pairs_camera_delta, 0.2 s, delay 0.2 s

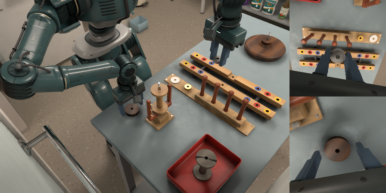R -51 41 912, 6 66 75, -79 49 -36, 75. L 227 -117 733, 6 65 75, -56 -60 57, 29. Base. Camera 736, -6 -66 -75

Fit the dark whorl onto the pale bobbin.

R: position x=+0 y=+8 z=+9 | L: position x=+0 y=-1 z=+0 grip=-14
